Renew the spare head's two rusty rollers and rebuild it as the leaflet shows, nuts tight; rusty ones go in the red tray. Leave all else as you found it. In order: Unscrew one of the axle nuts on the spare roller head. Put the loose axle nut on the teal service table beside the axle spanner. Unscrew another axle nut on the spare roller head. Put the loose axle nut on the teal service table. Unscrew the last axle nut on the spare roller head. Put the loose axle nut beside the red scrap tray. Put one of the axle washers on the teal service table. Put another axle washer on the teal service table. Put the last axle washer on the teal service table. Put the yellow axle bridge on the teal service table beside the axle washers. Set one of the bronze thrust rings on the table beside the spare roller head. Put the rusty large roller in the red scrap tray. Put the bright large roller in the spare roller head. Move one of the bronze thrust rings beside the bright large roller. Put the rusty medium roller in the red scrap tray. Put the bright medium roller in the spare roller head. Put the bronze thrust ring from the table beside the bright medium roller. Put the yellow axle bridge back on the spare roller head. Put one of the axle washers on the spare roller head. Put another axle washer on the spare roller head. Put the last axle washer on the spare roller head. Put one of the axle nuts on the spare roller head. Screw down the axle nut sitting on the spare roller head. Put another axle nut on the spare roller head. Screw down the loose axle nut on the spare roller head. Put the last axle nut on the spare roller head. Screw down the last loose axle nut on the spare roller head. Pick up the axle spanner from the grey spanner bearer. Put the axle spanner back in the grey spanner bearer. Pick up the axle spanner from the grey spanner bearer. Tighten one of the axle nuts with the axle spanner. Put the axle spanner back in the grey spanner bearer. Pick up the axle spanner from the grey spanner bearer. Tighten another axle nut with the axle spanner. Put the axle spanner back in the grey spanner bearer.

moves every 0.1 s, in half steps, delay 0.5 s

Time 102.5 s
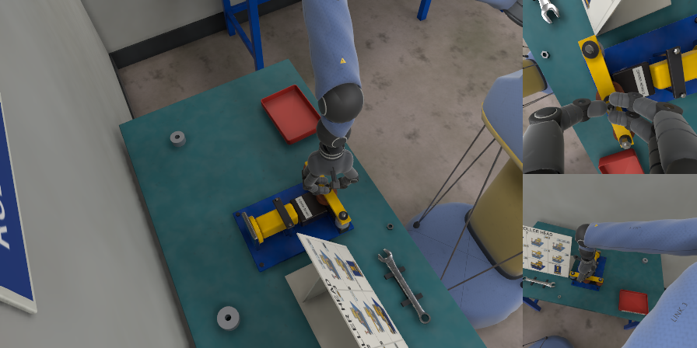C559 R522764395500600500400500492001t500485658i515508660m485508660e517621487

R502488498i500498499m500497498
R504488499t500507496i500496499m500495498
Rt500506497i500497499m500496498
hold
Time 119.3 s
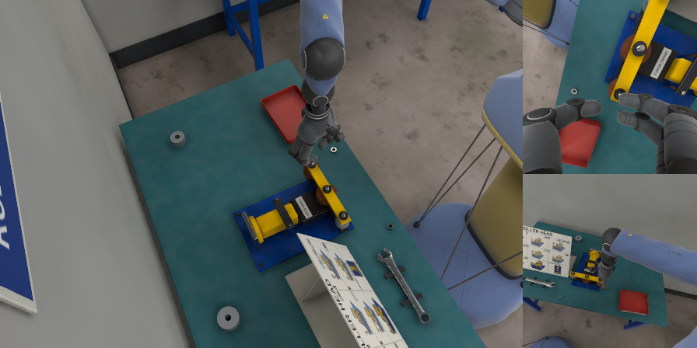C559 R514759419501600500420501441024t500476658i515522660m485522660e521638519

R504510499500534500500t500501500
R506524499500560500500t500503499i500498499m500498499e495524503
R506526499500544500500t500502500i500498500m500498500
R504522499t500502499i500498499m500498499
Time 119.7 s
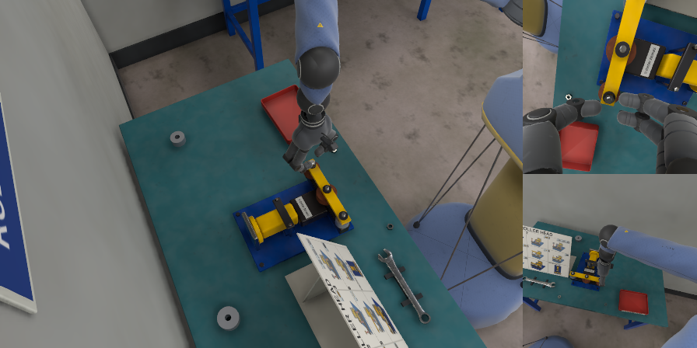C559 R513760416500600500418500443024t500476658i515522660m485522660e520638517

Rt500502500i500497500m500497500
R504500501498496502500t500503500i500495500m500496500
Rt500503501m500496501
R502498498500496500500t500503501i500496501m500496501
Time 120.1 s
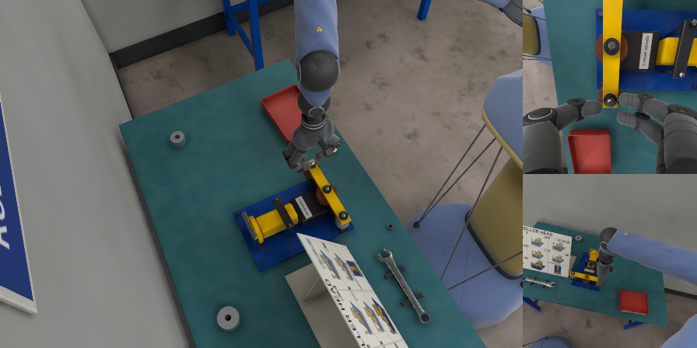C559 R513764416501600500405501469021t500478658i515521660m485521660e519642517

R503498496502494500500t500503500i500495500m500495500
R502498498t500503500i500495500m500495500
R502496498500496500500t500504500i500495500m500495500
R502496500500490500500t500501500i500495500m500495500
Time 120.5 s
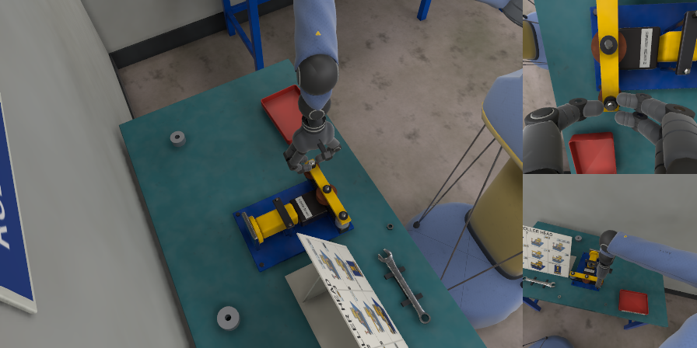C559 R513766417500600499405500469015t500481658i515517660m485518660e519643518

R502498500500458500500t500499500i500495500m500495500e503494507
R502498500500424500500t500501499i500499499m500499499
R502498500500408500500t500503499i500498499m500499499
R504498501500406500500t500505498i500498498m500498498e502494500
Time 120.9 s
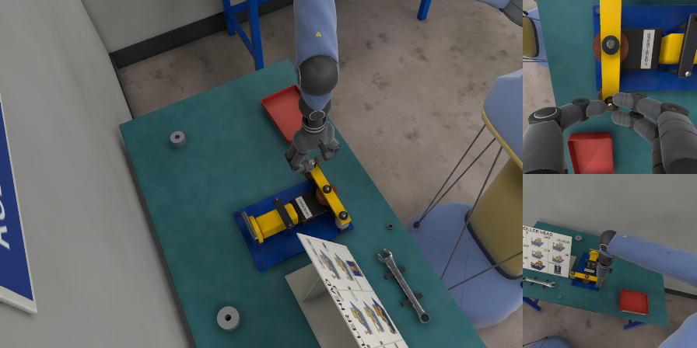C559 R513766416500600500406500465006t500484659i515512660m485513660e519643517

R502498500500406500500i500497499m500498499
R502498498500406500500t500505498e502490500
R502498498500406502500i500496498m500497498
R502498498500406502500t500506497i500495498m500496498e502490498
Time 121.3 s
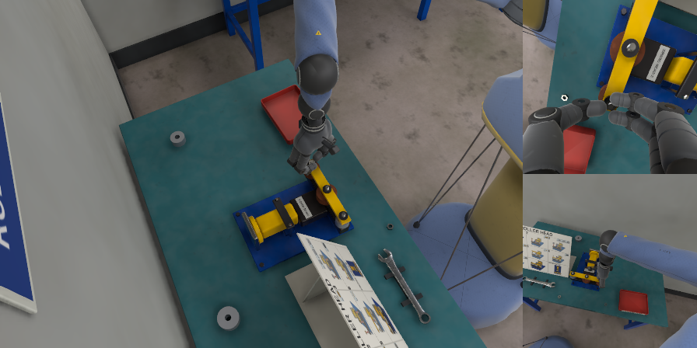C559 R513766417500600500434500425003t500484658i515510660m485509660e519642517

R502498498500406500500
R502498498502406500500t500507497m500495498e500490498
R504498499500406502500
R504498499500406502500t500508496i500494497m500494497e502490498
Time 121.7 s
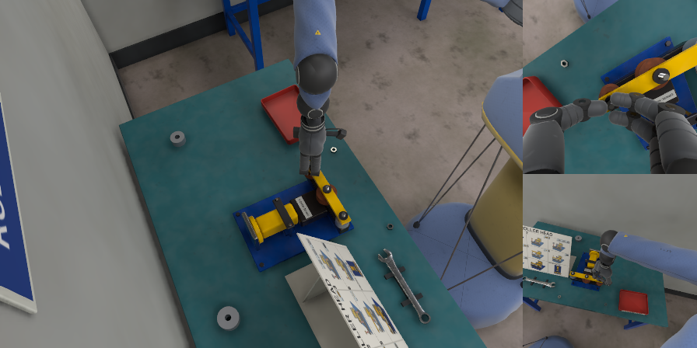C559 R513766417500600500500500400002t500485659i515510660m485509660e520639516

R504498499502406500500
R504498499502406500500e499490494
R504498499500406500500
R504498501500406500500e502490498
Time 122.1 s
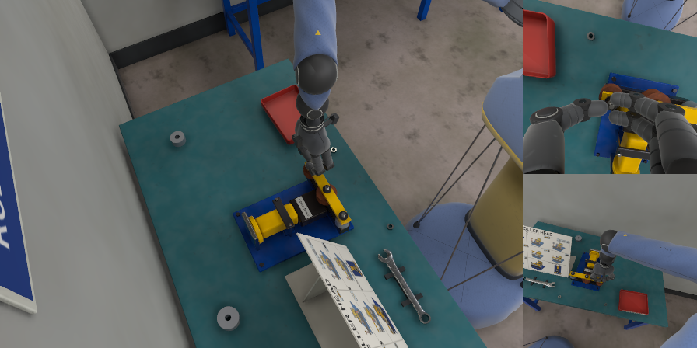C559 R512766417500600500566500425002t500485659i515510660m485509660e520636515

R504498501500406500500
R504498501500406500500e503490496
R504498501500406500500
R504498501500406500500e502488498
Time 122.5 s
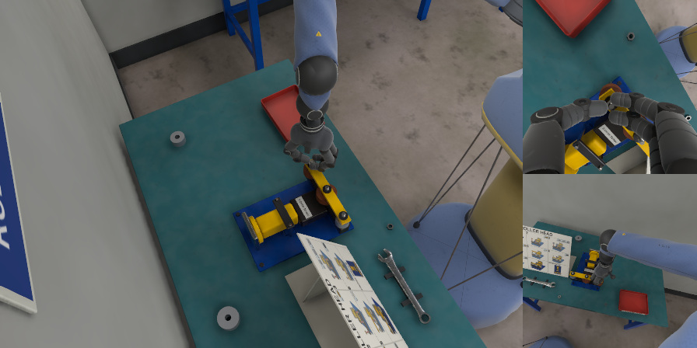C559 R512766416500600500599500488002t500485659i515510660m485509660e520633513

R504498501500408500500
R504498501500408502500e503490496
R504498503500406502500
R504498503500406500500e503490496
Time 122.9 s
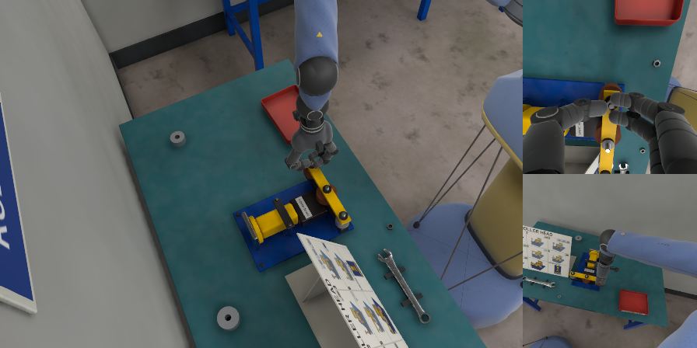C559 R512766416500600500582500557002t500485659i515510660m485509660e520630511

R504498503500406500500
R504498501500406500500e503488494
R504498503500406500500
R502498500502406500500e501488492
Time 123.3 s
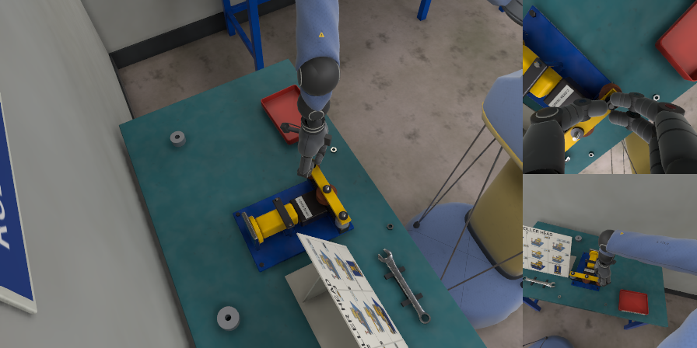C559 R513766416500600500524500597002t500485659i515510660m485509660e521627510

R502498502500406500500
R502498500500406500500e503486494
R502498502500408502500
R502498500500414502500m500495497
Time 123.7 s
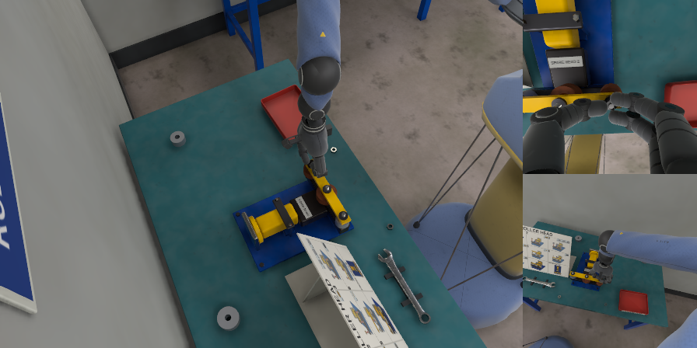C559 R513766416500600500454500589002t500485659i515510660m485509660e522623508

R502498500500444500500t500505497i500498498m500498498
R502498500502478500500t500499498i500504499m500505499e497510508
R502498498502494500500t500495500i500509500m500509500e494524511
R502498498500498500500t500494500i500510500m500510500e496524513
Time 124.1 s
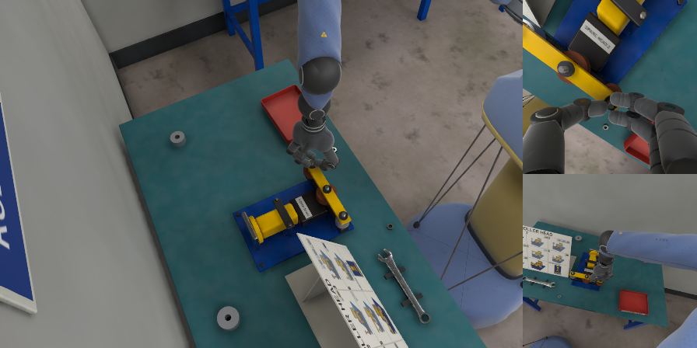C559 R513766416500600500407500536002t500485659i515510660m485509660e523620507

Rm500510501e498516512
Ri500503500m500504500
Rm500501500
hold
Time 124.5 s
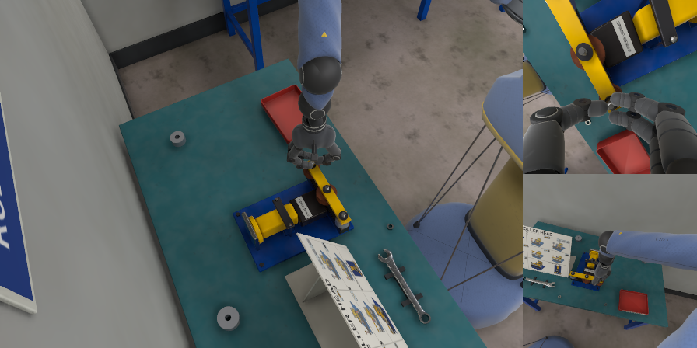C559 R513766416500600500401500510006t500484658i515512659m485512659e522621507

R502498498500506500500
R500498498500538500500
R500498498502574500500
R500498498502588500500e495516505
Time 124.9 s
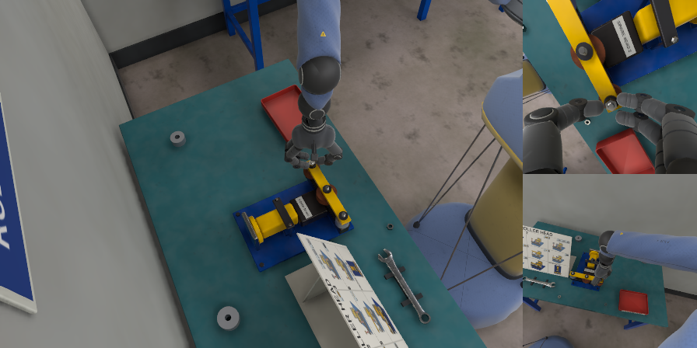C559 R513766416500600500400500510018t500479659i515519660m485520660e522623508

R500498498500590500500
R503496496500590502500
R502496498500592502500e499516508
R502498498500592500500
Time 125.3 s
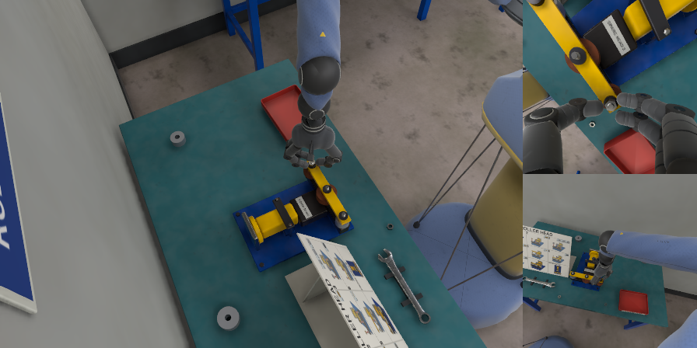C559 R513766416500600500408500538018t500479659i515519660m485520660e521625509

R500498498500590500500
R500498498500590500500e497518506
R500498500500590500500
R502498500500590500500e499516508
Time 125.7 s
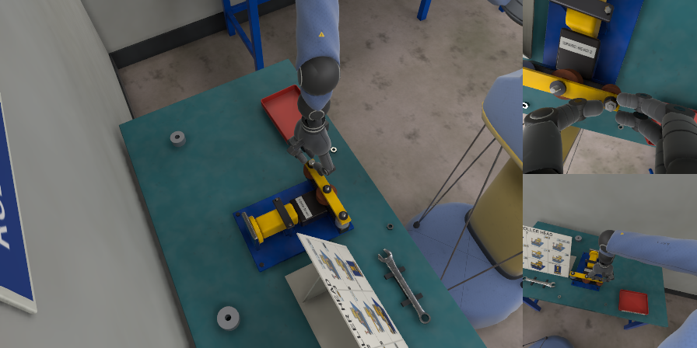C559 R513766416500600500454500589018t500479659i515519660m485520660e521627510

R502498500500590500500
R502496498500590500500
R502498500500592500500e499518506
R502498500500592500500
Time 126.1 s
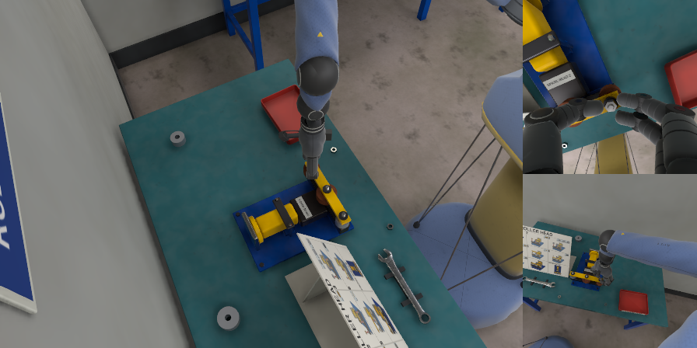C559 R512766416500600500522500598018t500479659i515519660m485520660e520631512

R502498500500590500500e499518506
R502498500500590500500
R502496498500590500500e499516506
R504498501500592500500
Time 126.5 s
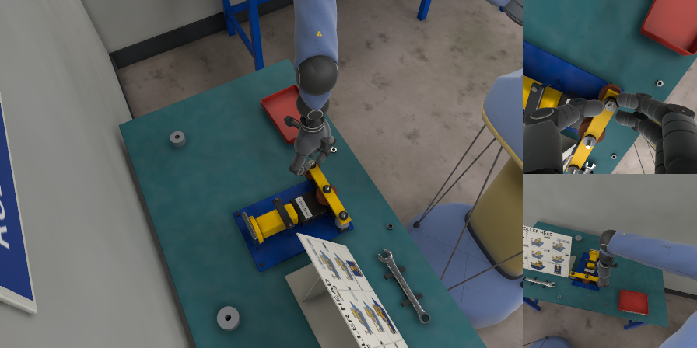C559 R512766416500600500580500560018t500479659i515519660m485520660e520634513

R504498501500590500500e501514508
R504498499500590500500
R504496499500590500500e499514504
R504498499500590498500
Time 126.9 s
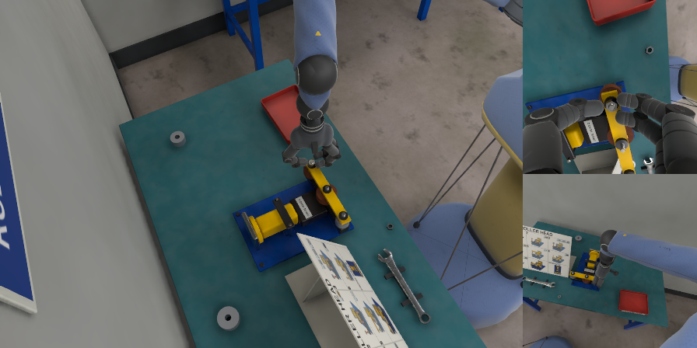C559 R512766417500600500600500495018t500479659i515519660m485520660e520637515

R504498499500592500500e500512510
R504498499500592500500
R504496499500590500500
R504498499500590500500e499516506
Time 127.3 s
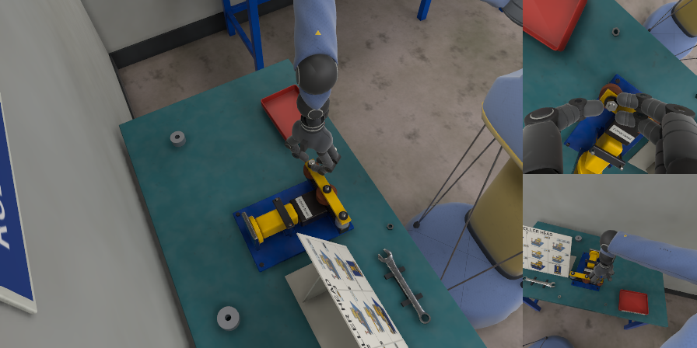C559 R512766417500600500573500432018t500479659i515519660m485520660e520639516

R504498499500584500500t500505500i500496500m500496500
R504496499500554500500i500495500
R504498499500522500500t500505500i500495500m500496500
R502498498500506500500t500504500i500495500m500496500
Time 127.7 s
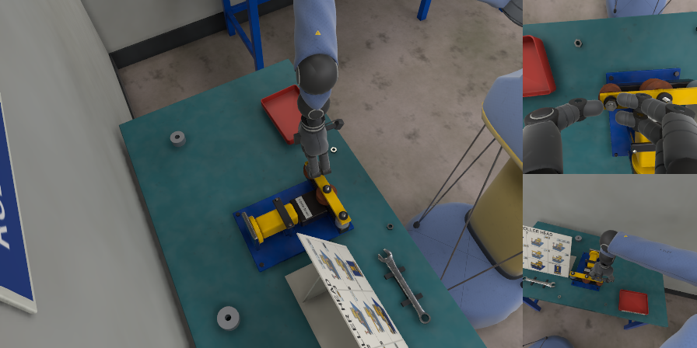C559 R513766417500600500511500401018t500479659i515519660m485520660e519642517

R502498498500502500500t500503500i500495500m500496500
R502498498500504500500t500498500i500495500m500496500
R503498496500498500500i500495500m500495500e500498498
R502498498500462500500i500499500e502492500
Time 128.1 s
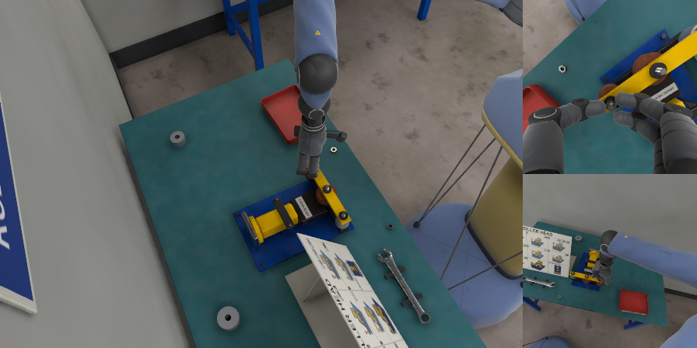C559 R513766417500600500469500405010t500484659i515515660m485516660e519644518

R502496500500426500500i500501500m500495500
R502496500500410500500t500502499i500498499m500501500
R500498500500408500500t500505498i500495498m500498499e502492500
R502498500500408502500t500508496i500493496m500497497
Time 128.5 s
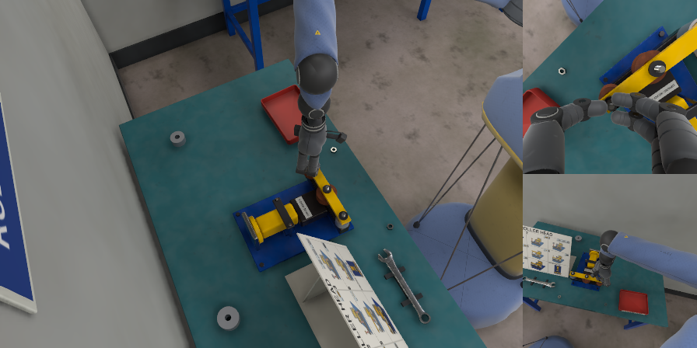C559 R513766417500600500468500405005t500483659i515510660m485512660e519643517

R500498500500408502500i500492496m500495497e502490498
R500498500500408500500t500507497i500491496
R500498498500408500500
R500498498500408502500e502490498
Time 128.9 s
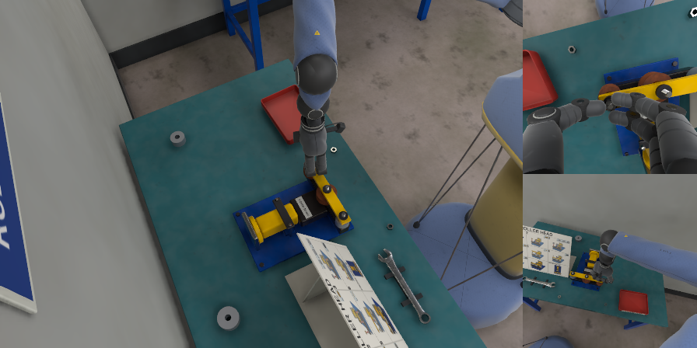C559 R513766417501600500530499405005t500484658i515511661m485510660e519641517

R500498498500408502500
R502498498502408502500
R502498498500410500500e501490494
R500498498500408500500
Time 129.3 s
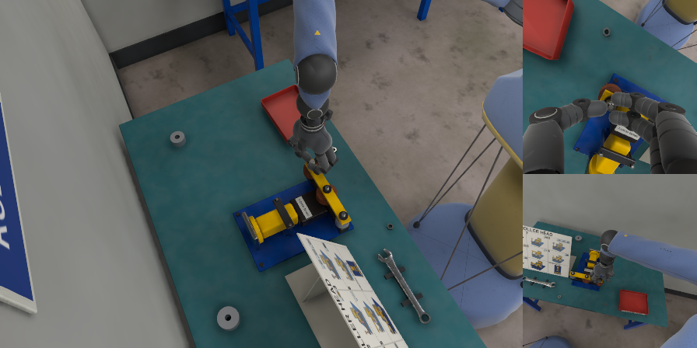C559 R512766417501600500585499448003t500485658i515511661m485510659e520639516

R502498498500408502500
R502498498500408502500e502490498
R502498498500408500500
R502498498500408500500e502488498
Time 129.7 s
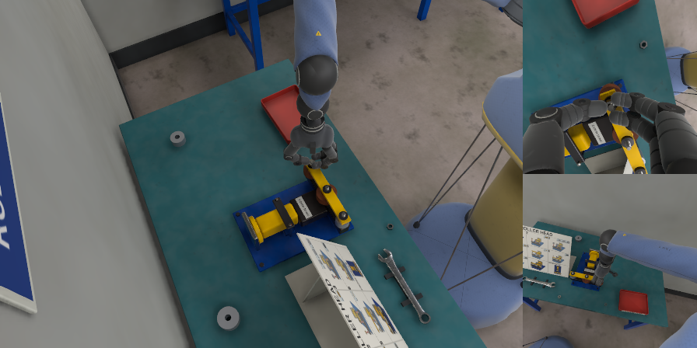C559 R512766416501600500599499515003t500485658i515511661m485510660e520636514

R502498498500408500500
R502498498500408500500e502488498
R502498498500408500500
R502498498500408500500
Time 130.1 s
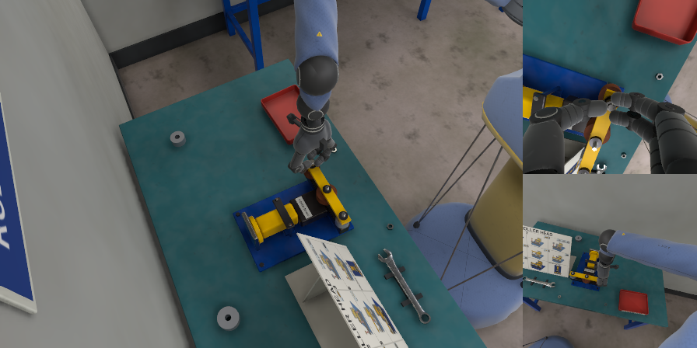C559 R512766416500600500565500576003t500485658i515511661m485510660e520633513

R502498500500408500500e502490498
R502498500500408500500
R502498498500410500500e502490498
R502498498500410500500
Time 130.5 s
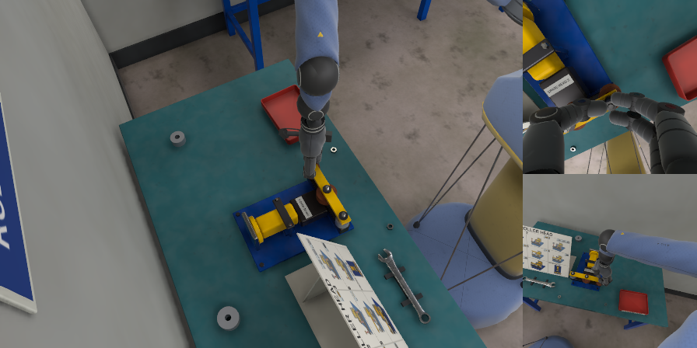C559 R513766416500600500499500600003t500485658i515511661m485510660e520630511

R504498501500408500500e503488494
R504498501500408500500
R504498501500414500500t500505498i500494496m500496498
R504498501500446500500t500502499i500498498m500499499
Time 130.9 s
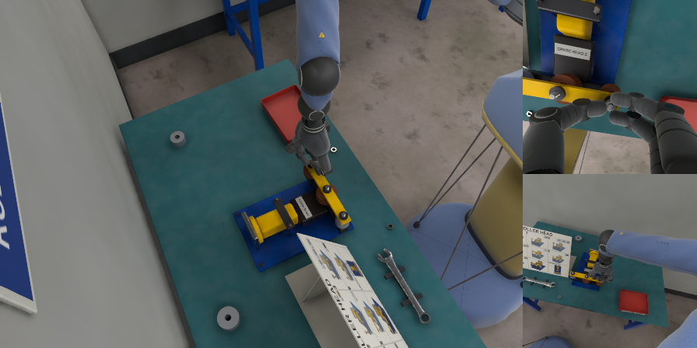C559 R513766416500600500435500576003t500484658i515510661m485510660e521627510

R502498498500478500500t500499500i500501500m500501500e498514510
R502498498500492500500t500497500i500502500m500502500e496524513
Rt500496500i500504500m500504500e496524513
Rt500495500i500505500m500505500
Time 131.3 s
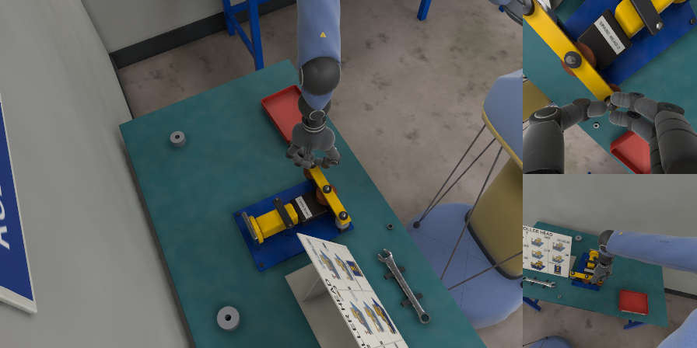C559 R513766416500600500401500517003t500484658i515510661m485510660e522624509

R504498499500500500500i500508499m500507500
R504498499t500499500i500506499m500506500
hold
R502498498500506500500
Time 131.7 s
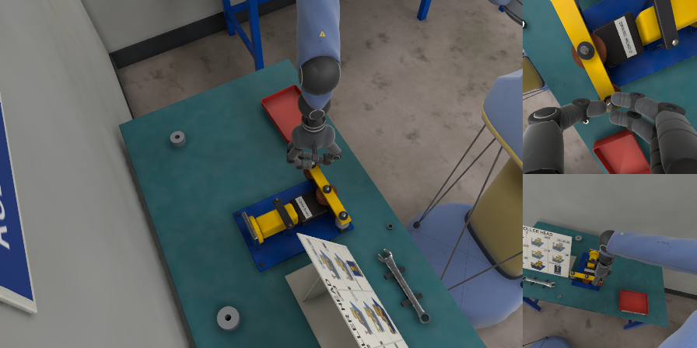C559 R513766416500600500400500506007t500482658i515512661m485511660e521627510

R502498498500540500500
R502498498500576500500
R500496498500590500500e499516508
R501496496502592500500i500499500
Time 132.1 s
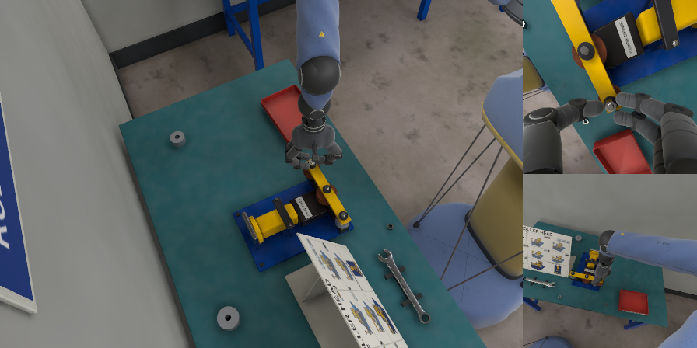C559 R513766416500600500400500506017t500479658i515519660m485518660e521627510

R503498496502592500500
R502498498500592500500e498518510
R500498498500592502500
R500496498500592502500
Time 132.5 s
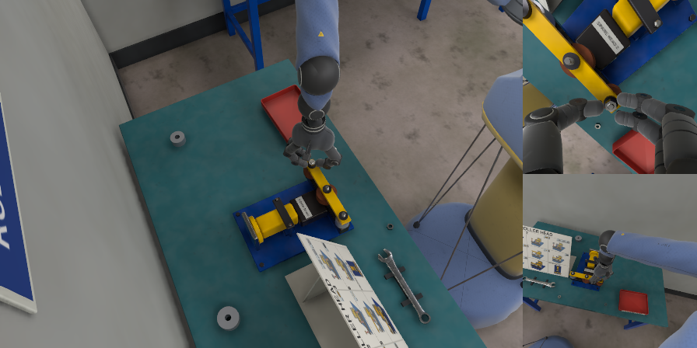C559 R513766416500600500414500551017t500479658i515520660m485519660e521630512

R500498498500592500500e499518508
R500498500500594500500
R502498500500594500500e501516508
R502498500500592500500
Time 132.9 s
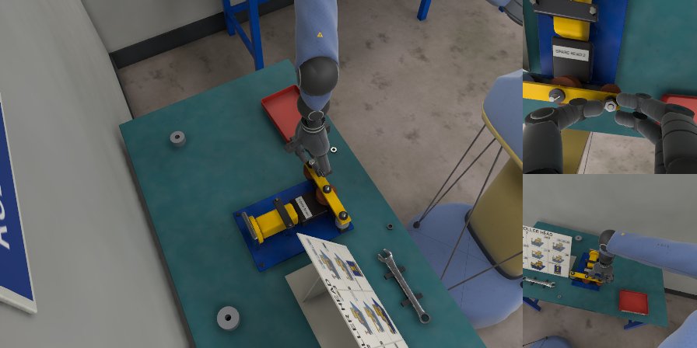C559 R513766416500600500469500595017t500480658i515519660m485519660e520633512

R502496500500592500500
R502496500500592500500e499516506
R502498498500592500500
R502498498500592500500e499514504
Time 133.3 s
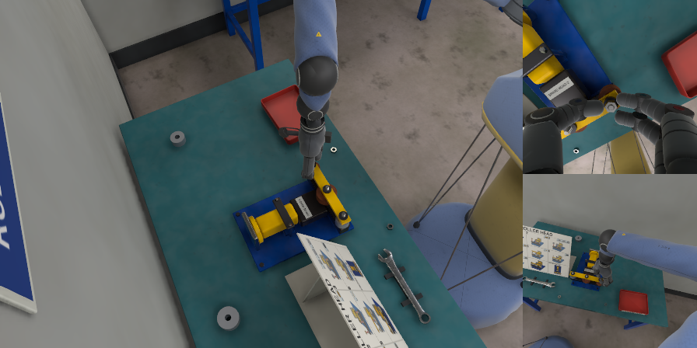C559 R512766416500600500539500592017t500480658i515519660m485519660e520636514

R504498501500592500500
R504496501500592500500
R504498501500592500500e501514508
R504500501500592500500
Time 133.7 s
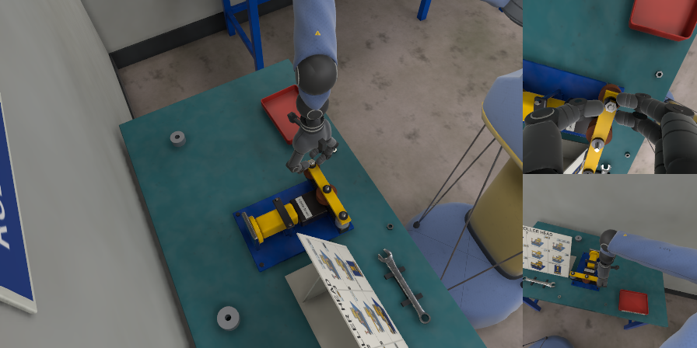C559 R512766416500600500590500544017t500480658i515519660m485519660e519639516

R504498499500592500500e499514504
R504498499500594498500
R502496498500592500500e501512508
R504498501500592500500
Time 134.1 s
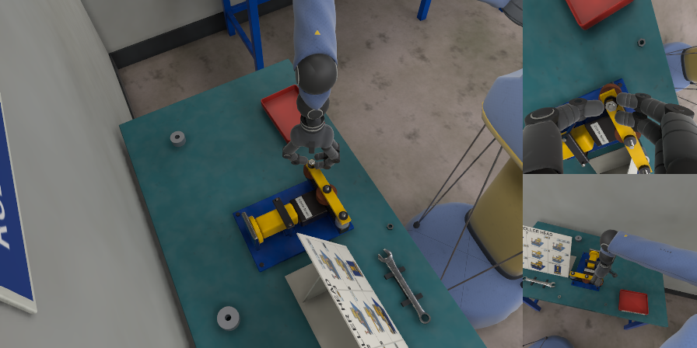C559 R512766417500600500597500475017t500480658i515519660m485519660e519641517

R504498499500592500500e499514504
R504498499500592500500
R505496497500592500500e499514504
R504498499500592500500
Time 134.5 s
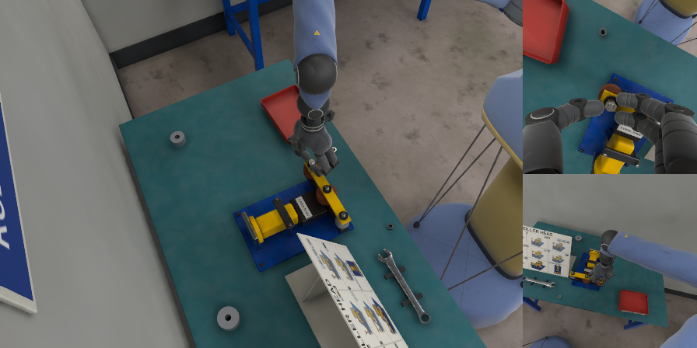C559 R512766417500600500556500417017t500480658i515519660m485519660e519644518

R505498497500592500500e501510508
R505498497500586500500t500504500i500496500m500496500
R503496496500556500500t500505500i500495500e501496504
R502498498500522500500i500495500m500496500
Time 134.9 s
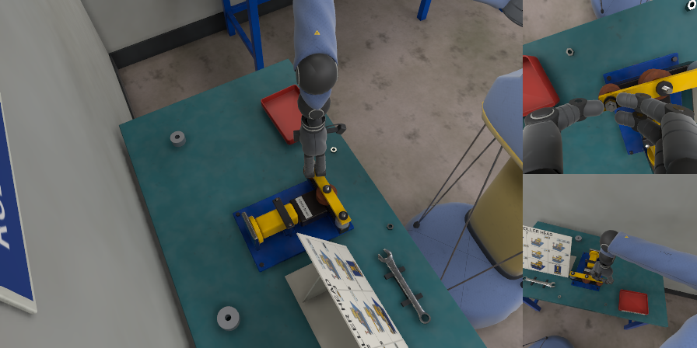C559 R513766417500600500489500401017t500480658i515519660m485519660e519646518

R502496498500506500500t500504500i500495500m500495500e502484498
R502498498500504500500t500498500i500495500e503480496
Ri500495500m500496501
R502498498500496500500i500495500m500495501
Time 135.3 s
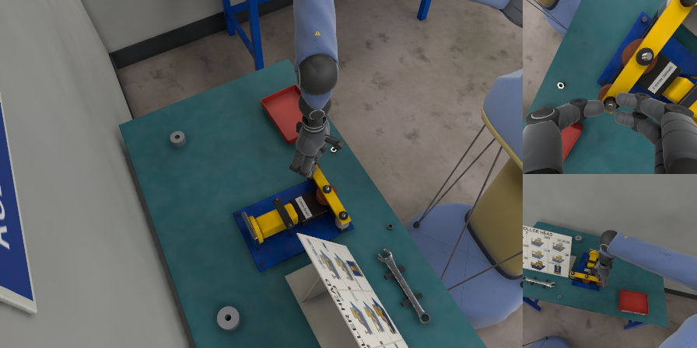C559 R513766417500600500435500424012t500482658i515516660m485516660e519647518

R502498500500462500500m500495500
R502498502500426500500t500503499i500499499m500499499e503494505
R504498503500410500500t500505498i500497498m500499498
R502496502500408500500t500507497i500495497m500497497e504492503
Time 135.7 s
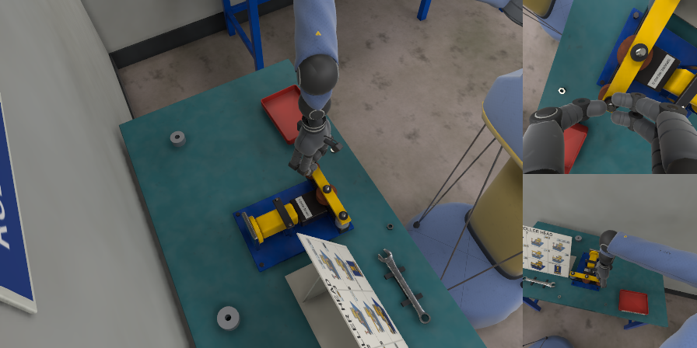C559 R513766416500600500432500427007t500482659i515510660m485512660e519643517

R502496500500408500500t500507497i500493496m500495497
R500496500500406502500m500494497e502492498
R500498500500406502500t500506497i500492495
R500498500500408500500m500493496
